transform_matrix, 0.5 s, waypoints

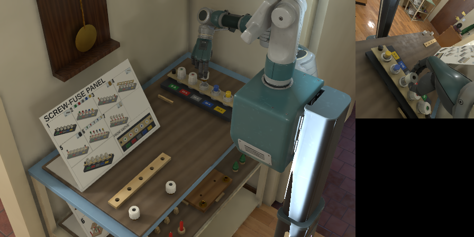R 535 -375 137, 0 1 -100, -41 91 1, 27, tips 15 26 124, 23 69 125, 6 67 125, -10 42 56, -22 42 50. Base. Camera -354 931 1309, 46 -58 -67, -79 -62 0
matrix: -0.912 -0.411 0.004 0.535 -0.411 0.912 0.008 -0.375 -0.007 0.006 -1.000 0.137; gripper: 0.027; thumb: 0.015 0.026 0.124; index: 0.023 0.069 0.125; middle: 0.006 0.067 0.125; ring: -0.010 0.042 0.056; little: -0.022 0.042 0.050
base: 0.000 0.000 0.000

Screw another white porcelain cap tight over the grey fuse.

matrix: -0.912 -0.410 0.004 0.534 -0.410 0.912 0.008 -0.375 -0.007 0.006 -1.000 0.109; gripper: 0.012; thumb: 0.016 0.042 0.119; index: 0.022 0.058 0.122; middle: 0.006 0.059 0.122; ring: -0.010 0.043 0.056; little: -0.021 0.042 0.050
